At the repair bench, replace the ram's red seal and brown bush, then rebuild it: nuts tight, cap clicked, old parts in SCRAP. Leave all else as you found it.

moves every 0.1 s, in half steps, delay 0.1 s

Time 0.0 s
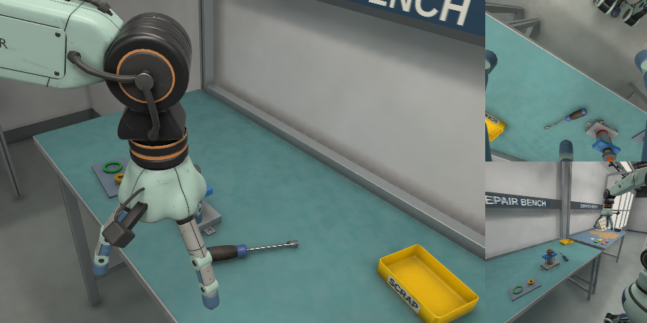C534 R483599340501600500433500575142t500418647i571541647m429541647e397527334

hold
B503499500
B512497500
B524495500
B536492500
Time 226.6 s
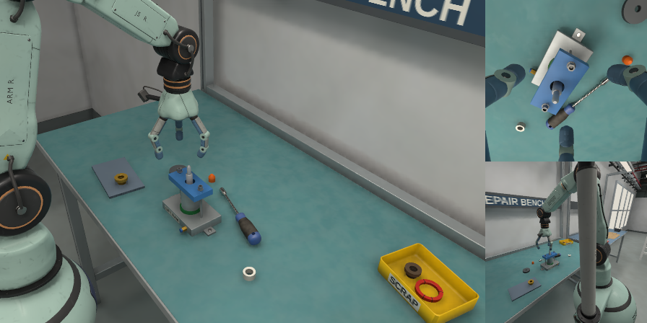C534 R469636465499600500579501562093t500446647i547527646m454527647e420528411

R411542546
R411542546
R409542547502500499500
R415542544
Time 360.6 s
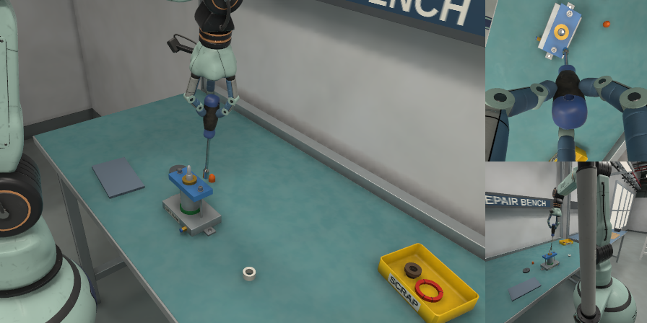C534 R490602448492598519586497552027t500481646i521512646m482511646e416526403

R528530493518556527500
R525530492517556530500
R523530493517552534500i484492493m516491492
R523530493518550536500
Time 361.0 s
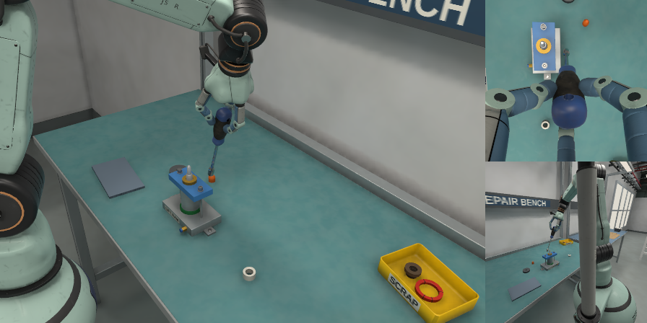C534 R495608447485592535598510517027t500481646i521512646m482511646e424528405

R526530494514550538500
R526530494513550540500
R526532494512546543500t500511495i485493493m515492492
R526536494511544546500
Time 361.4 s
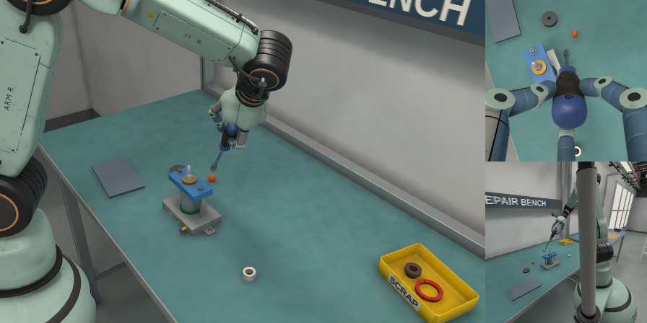C534 R501615446476580555589540479027t500481646i521512646m482511646e436531404

R526542494510542548500
R528548493511542550500
R530558494510538551500
R532570493509534549500t500512495i484492493m516491493
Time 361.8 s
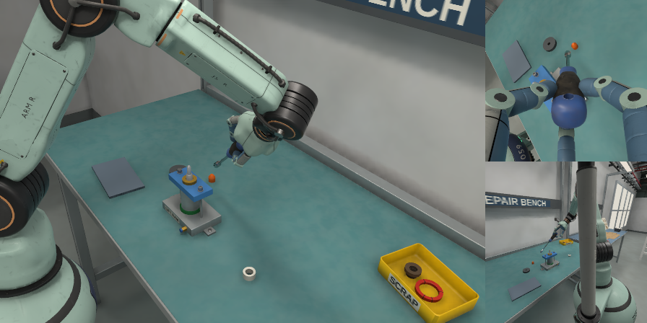C534 R507624445470565569558570459027t500481646i521512646m482511646e451538402

R529578495507526541500
R521578497503516530500
R513572498502510517500
R506564499502506508500t500511495i486493494m515492493
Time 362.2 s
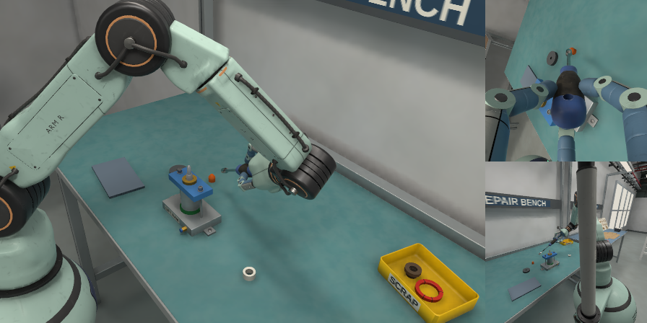C534 R512637444466553578527585455027t500481646i521512646m482511647e468551399

R504554498t500510495i487494494m514492493
R502546499t500509496m513493494
R500538500i488495495
R498530501
